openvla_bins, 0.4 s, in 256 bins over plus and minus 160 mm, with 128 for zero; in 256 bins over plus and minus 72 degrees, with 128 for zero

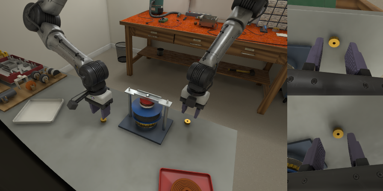R -170 63 672, -2 79 61, -85 -34 41, 44. L 195 65 699, -2 80 60, 83 35 -43, 42. Base. Camera 531, 2 -79 -61

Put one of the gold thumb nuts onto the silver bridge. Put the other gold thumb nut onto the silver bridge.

124 132 132 128 124 125 118 128 128 128 128 128 128 115 128 128 128
